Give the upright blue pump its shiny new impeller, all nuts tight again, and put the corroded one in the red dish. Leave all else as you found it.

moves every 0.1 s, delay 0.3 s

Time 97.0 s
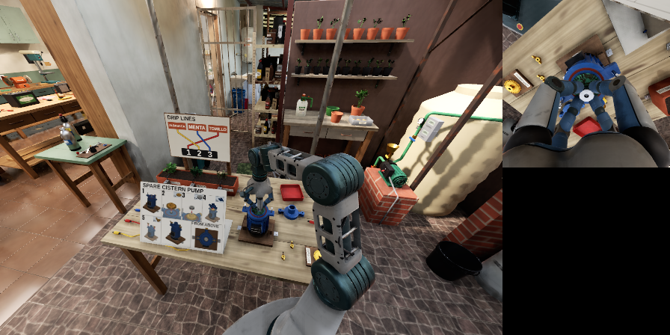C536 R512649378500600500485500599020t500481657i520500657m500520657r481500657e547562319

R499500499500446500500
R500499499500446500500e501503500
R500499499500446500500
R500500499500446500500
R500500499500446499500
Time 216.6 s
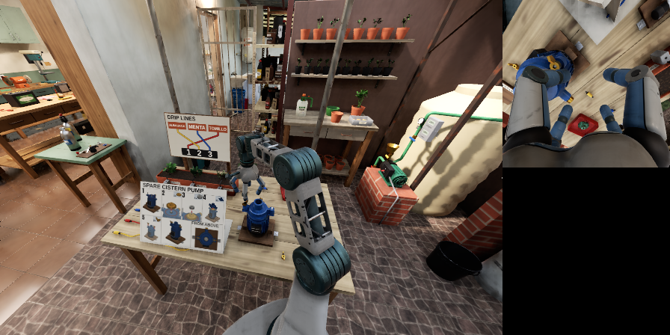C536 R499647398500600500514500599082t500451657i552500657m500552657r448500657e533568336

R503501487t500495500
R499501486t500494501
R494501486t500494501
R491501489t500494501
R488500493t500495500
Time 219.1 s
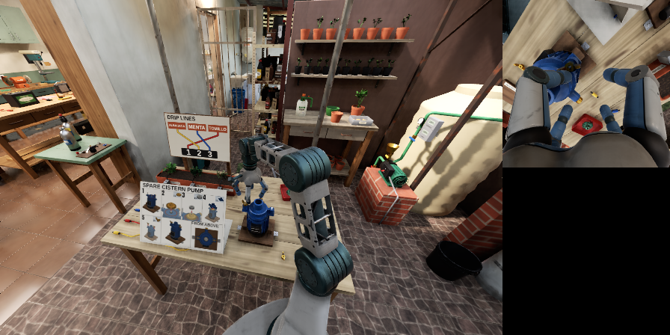C536 R502647393500600500514500599080t500453657i552500657m500552657r448500657e536565332

R486501499t500494500
R486501504
R489500508t500499500
R494500510t500502500
R498500512t500503500
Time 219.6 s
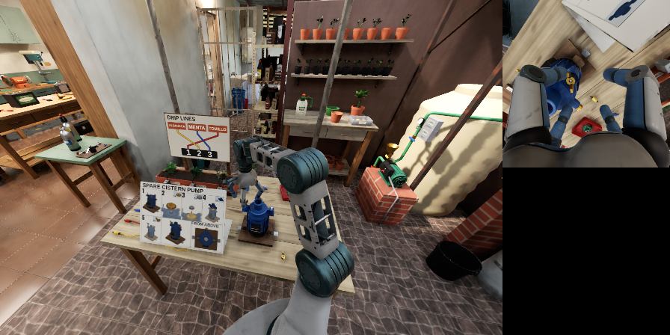C536 R496648391500600500513500599089t500444658i552500657m500552657r448500657e534565331

R501500513t500505500
R504500512t500506500
R509501509t500507499
R512500507t500507499
R515501503t500507499
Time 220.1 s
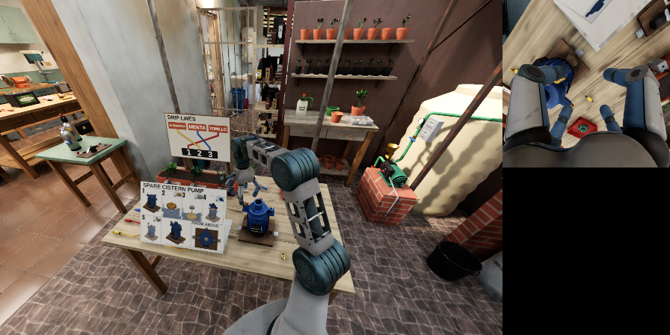C536 R494647396500600500513500599091t500442658i552500657m500552657r448500657e531568335

R516501498
R514500494
R511500490
R507501487t500498501
R503501486t500496501
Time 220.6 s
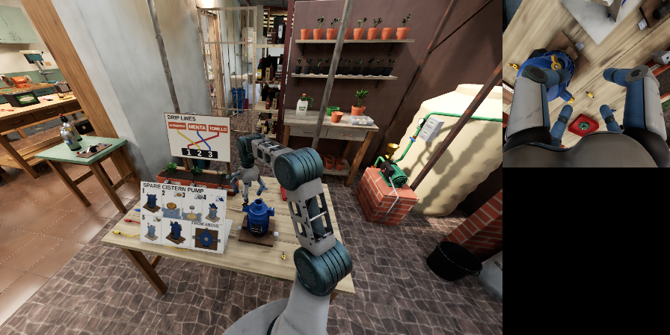C536 R500648398500600500514500599082t500452657i552500657m500552657r448500657e533568336

R498501486t500495501
R495501487t500493501
R491501489t500493501
R487501492t500492501
R485500497t500494500
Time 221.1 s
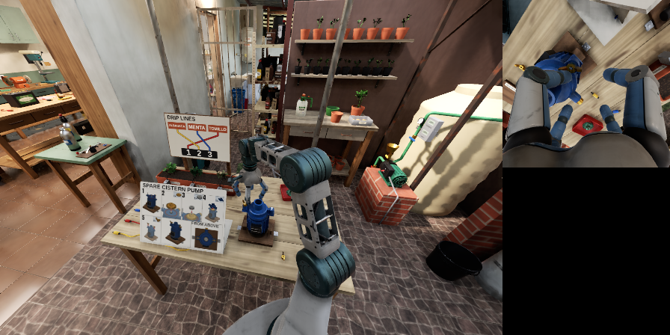C536 R501648392500600500514500599080t500453657i552500657m500552657r448500657e536565331

R486500502
R488500506t500498500
R491500508
R495493504t500502500
R499487498t500503500
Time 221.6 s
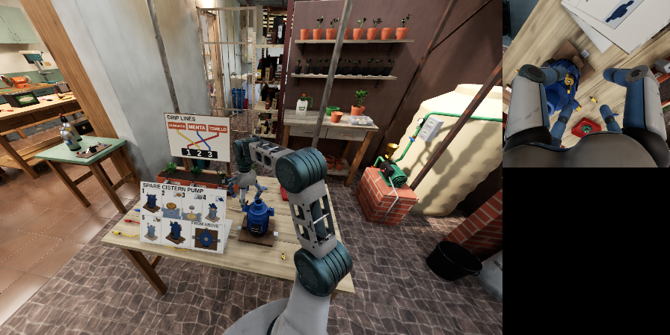C536 R496648391500600500513500599090t500444658i552500657m500552657r448500657e533565331

R500481497t500505500
R500480499
R500488500
hold
hold
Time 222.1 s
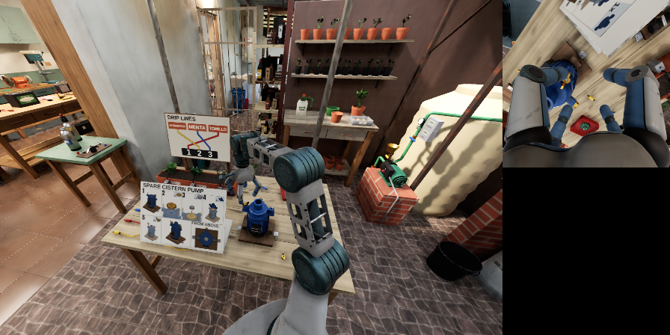C536 R494641392500600500514500599087t500446658i552500657m500552657r448500657e532565332

R500500500
R500499499t500506499i494500500m500494500r506500500
R501495498500497500500t500512499i488500500m500488500r512500500
R501491496500493500500t500512500i488500500m500488500r512500500
R501491494500488500500t500512500i488500500m500488500r512500500
R501494492500484500500t500511500i488500500m500488500r512500500
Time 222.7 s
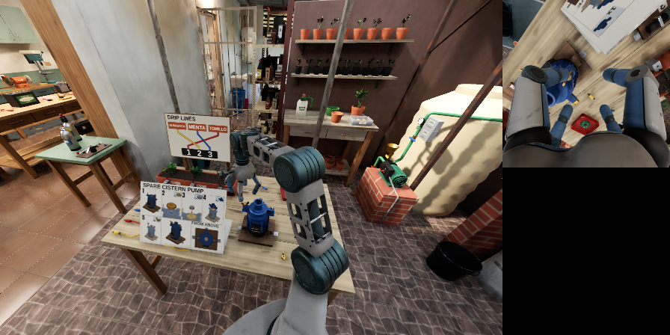C536 R494639392500600500513500599081t500450657i550500657m500550657r450500657e532565331

R502498491500482500500t500512500i488500500m500488500r512500500
R503500490500481500500t500501499i498500499m500498499r502500499
R503502490500481500500t500505499i493500498m500493498r507500498
R502503490500482500500t500501500i499500500m500498500r502500500
R502505490499482499500t500506499i493500498m500493498r507500498
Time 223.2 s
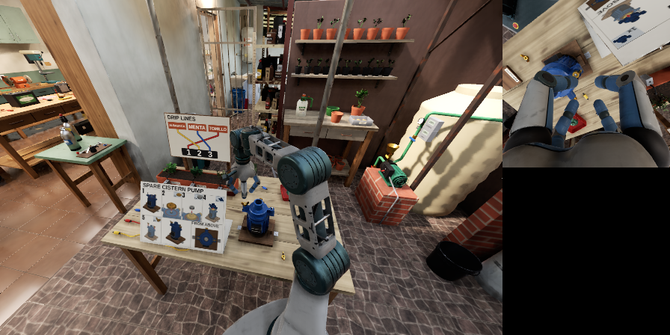C536 R495636388500600500487500599044t500469657i532500657m500532658r468500658e534563328

R502507492500482499500t500507498i490500497m500490497r510500497
R501508494500483500500t500499500i500500501m500500501r500500501e505503497
R501509494500484500500t500501500i497500500m500497500r503500500
R502514495500490500500t500497502i503500502m500503502r497500502
R500518497t500503500i496500499m500496499r504500499
